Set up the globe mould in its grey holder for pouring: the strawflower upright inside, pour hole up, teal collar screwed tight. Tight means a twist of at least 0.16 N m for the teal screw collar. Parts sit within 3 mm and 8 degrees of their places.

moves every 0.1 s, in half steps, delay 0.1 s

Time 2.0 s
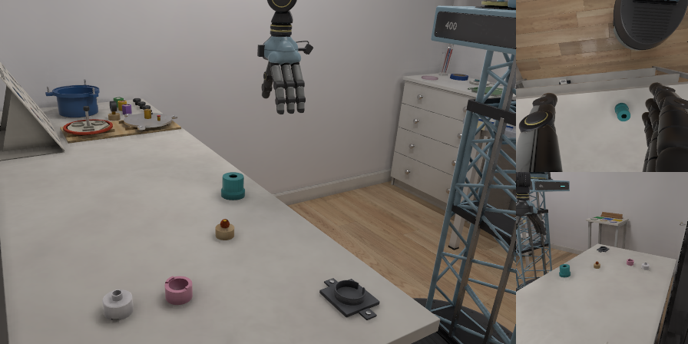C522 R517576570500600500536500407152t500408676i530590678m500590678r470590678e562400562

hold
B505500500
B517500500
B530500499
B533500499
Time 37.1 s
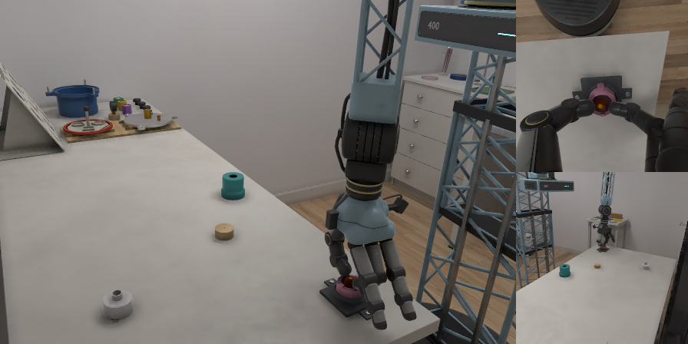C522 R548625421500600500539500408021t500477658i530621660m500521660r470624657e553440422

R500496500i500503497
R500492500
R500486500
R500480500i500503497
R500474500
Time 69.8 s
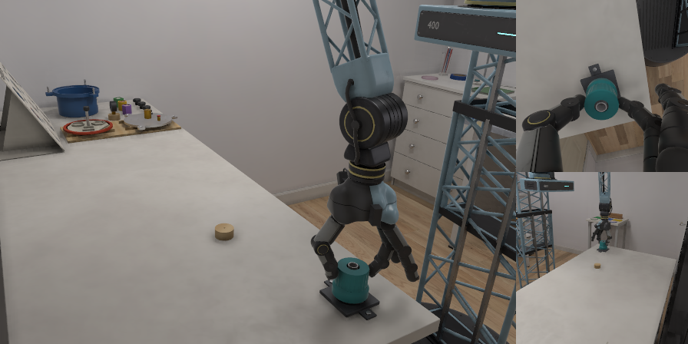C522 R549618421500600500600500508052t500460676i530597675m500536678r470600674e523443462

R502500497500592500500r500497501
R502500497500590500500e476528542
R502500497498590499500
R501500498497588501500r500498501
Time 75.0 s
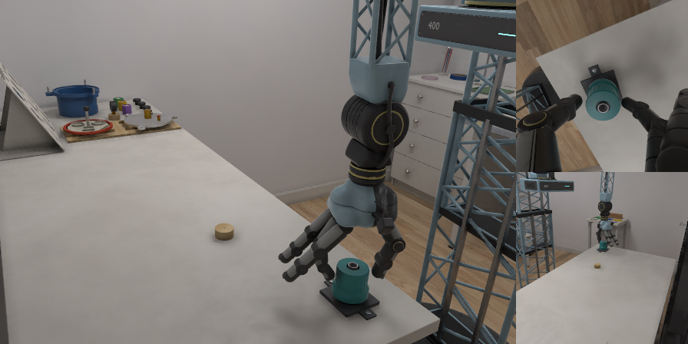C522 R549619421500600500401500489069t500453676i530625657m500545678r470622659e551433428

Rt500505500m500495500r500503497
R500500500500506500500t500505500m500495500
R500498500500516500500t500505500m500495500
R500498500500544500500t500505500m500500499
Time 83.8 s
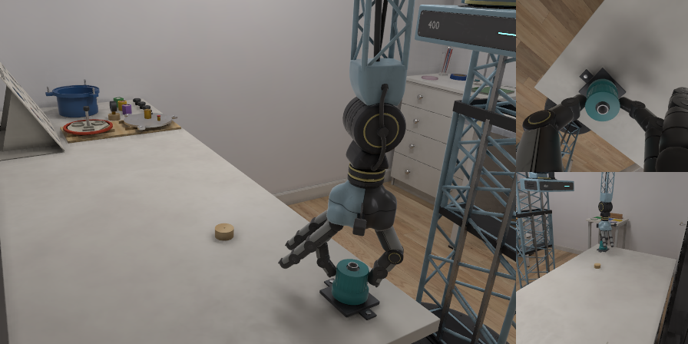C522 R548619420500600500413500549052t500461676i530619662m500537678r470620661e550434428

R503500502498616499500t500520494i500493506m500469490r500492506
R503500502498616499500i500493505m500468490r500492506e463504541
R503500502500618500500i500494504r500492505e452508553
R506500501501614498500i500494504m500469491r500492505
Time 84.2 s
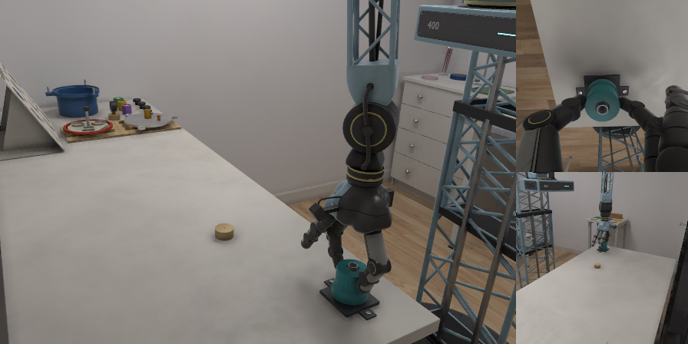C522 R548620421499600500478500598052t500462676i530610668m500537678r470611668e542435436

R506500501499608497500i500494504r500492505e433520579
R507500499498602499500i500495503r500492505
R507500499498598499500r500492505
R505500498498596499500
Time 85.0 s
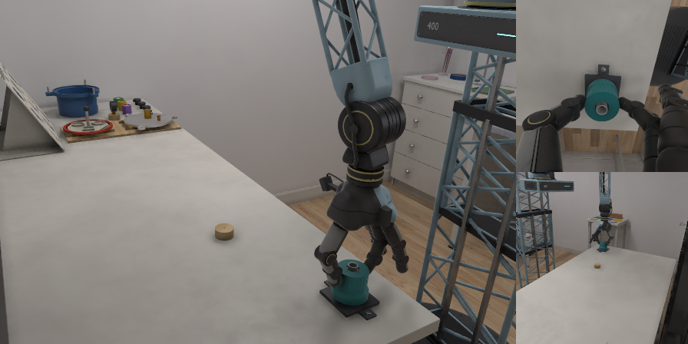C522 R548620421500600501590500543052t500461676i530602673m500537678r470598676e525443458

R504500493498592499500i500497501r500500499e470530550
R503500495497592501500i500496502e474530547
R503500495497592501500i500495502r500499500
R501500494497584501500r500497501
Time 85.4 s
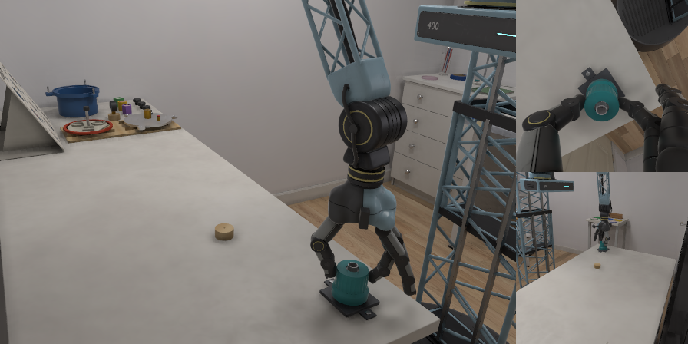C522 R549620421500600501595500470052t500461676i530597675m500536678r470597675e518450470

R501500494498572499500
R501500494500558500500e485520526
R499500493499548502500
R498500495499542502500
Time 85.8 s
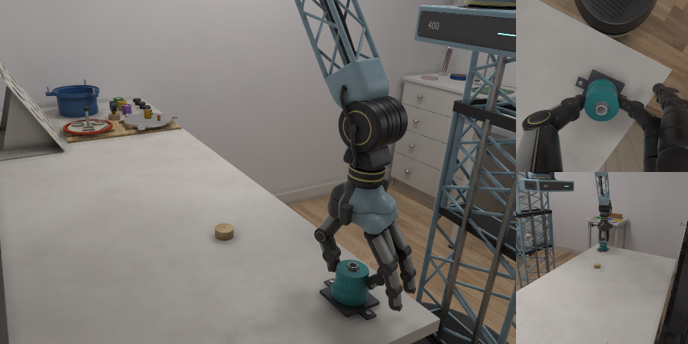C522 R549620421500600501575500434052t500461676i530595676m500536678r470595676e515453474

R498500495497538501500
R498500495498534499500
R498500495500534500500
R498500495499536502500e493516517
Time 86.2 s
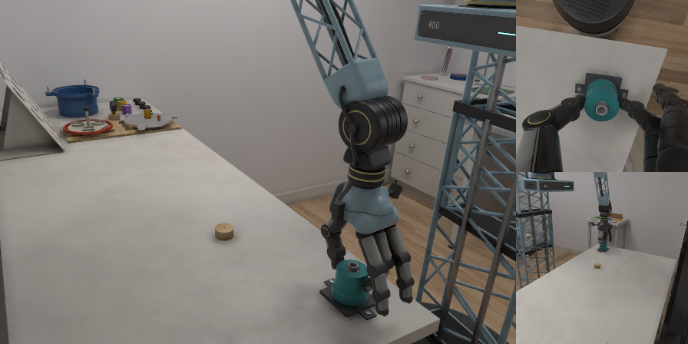C522 R549620421501600500554500416052t500461676i530595676m500536678r470595676e514455478

R498500495499536502500
R497500496499534502500
R497500496500536500500
R497500496500536500500
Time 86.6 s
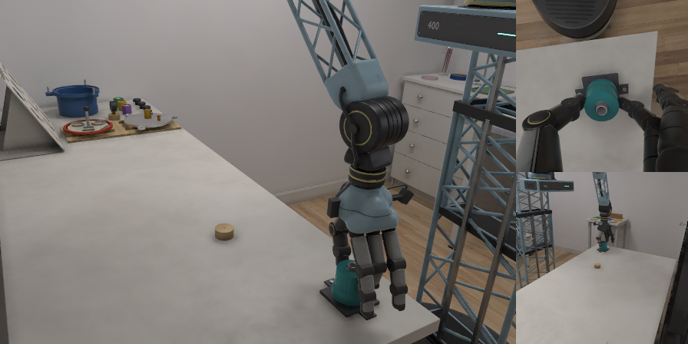C522 R549620421500600501531500405052t500461676i530595676m500536678r470594676e512458481

R497500496499536502500e493516517
R497500498499536502500
R497500498499536502500
R497500498500530500500
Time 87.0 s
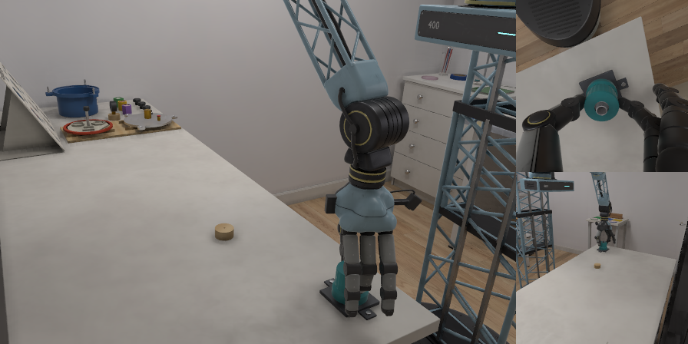C522 R549620421500600500506500400052t500461676i530595676m500536678r470594676e511461484

R500500500500488500500
hold
hold
hold
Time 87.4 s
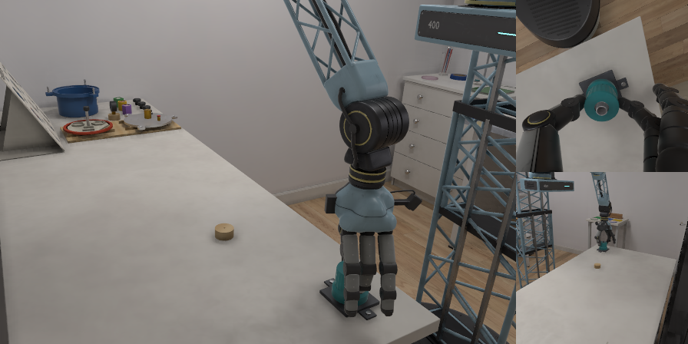C522 R549620421500600500508500400052t500461676i530595676m500536678r470594676e511460484

hold
R500498500t500512497m500483496
Rt500501500m500498500
Rt500499500m500501500
R500496500
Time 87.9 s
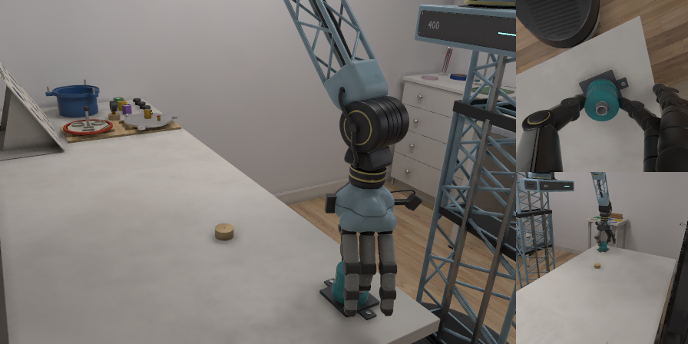C522 R549620421500600500507500400053t500460676i530595676m500537678r470594676e511460484

R500484500t500499500
R498468499m500500499e503474511
R491446500t500496500m500504500e506454517
R478430499t500492500i500514492m500508500r500514493e510438524
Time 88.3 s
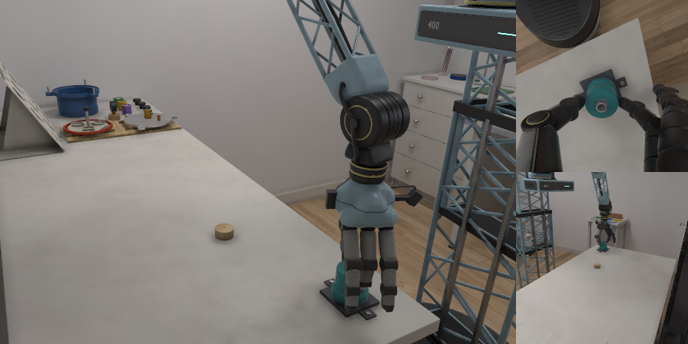C522 R549617420500600500508500400057t500458676i530595676m500539678r470594676e512458485

R454428497t500489500i500520489m500510500r500517491e511434529
R431436496i500520488m500508500r500517490e510446535
R425450495i500516489m500505500r500516489e507462536
R434462495i500510492r500513490e504476530
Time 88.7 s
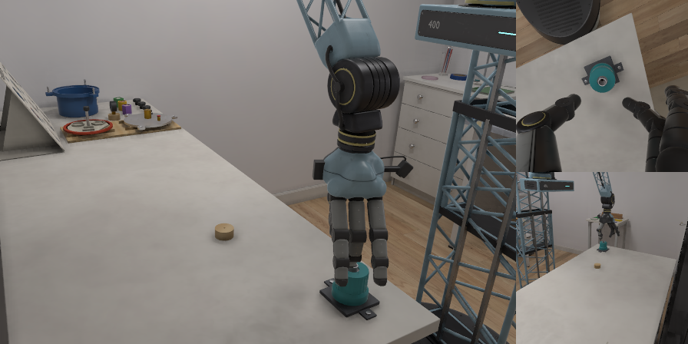C522 R538601420500600500508500400077t500449676i530615665m500549678r470612667e514443493

R452478496i500507494r500509493e501486523
R466484495
R485494498r500502498
hold
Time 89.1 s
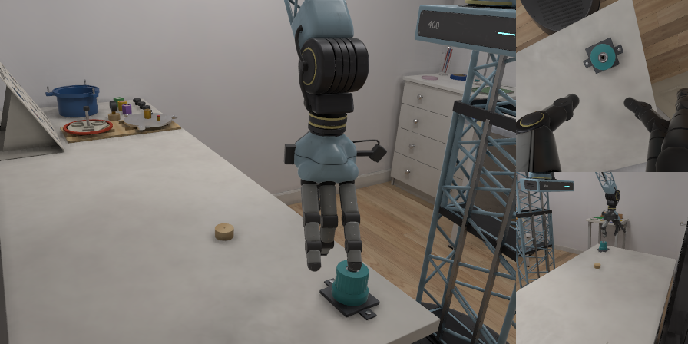C522 R530597419500600500508500400079t500447676i530624658m500550678r470624658e514442496

R500500500r500501499
Rr500504496
Rr500504496
hold
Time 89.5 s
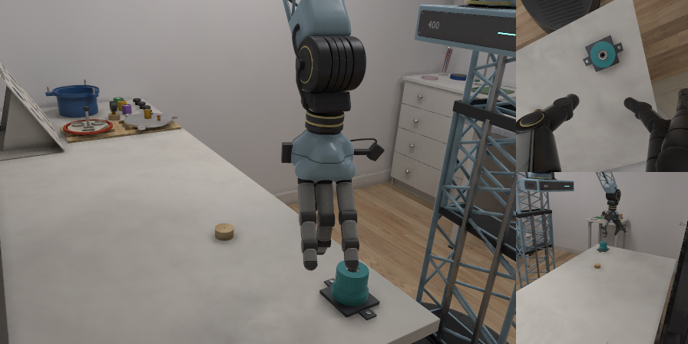C522 R529597419500600500508500400079t500447676i530624657m500550678r470622659e514442496

Rr500504496
Rr500503497
hold
hold
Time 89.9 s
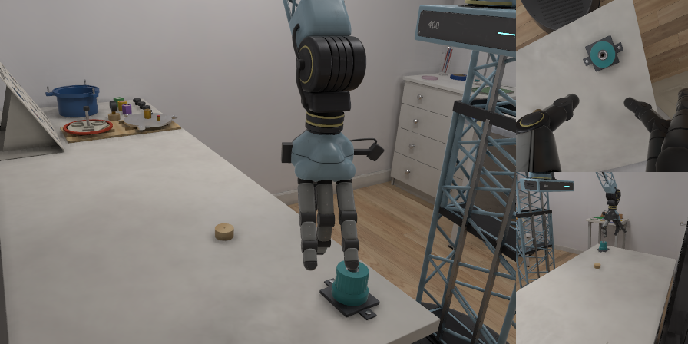C522 R529597418500600500508500400079t500447676i530624657m500550678r470622660e514442496

hold
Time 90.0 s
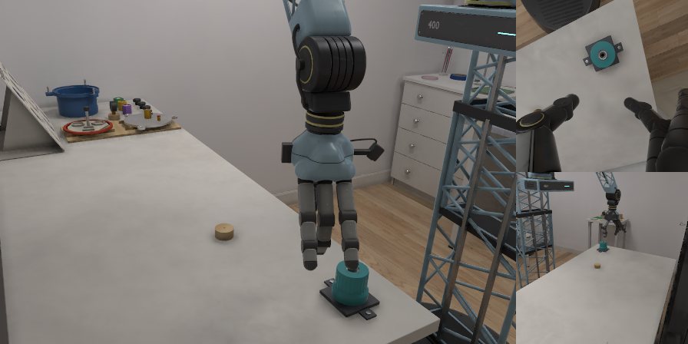C522 R529597418500600500508500400079t500447676i530624657m500550678r470621660e514442496

Rr500503497
hold
hold
Rr500503497
hold
Rr500503497
Rr500503497
Rr500503497
Rr500503497
Rr500503497
Rr500504496
hold
Rr500506495
hold
hold
Rr500505496
Rr500505496
Rr500505496
Rr500504496
done
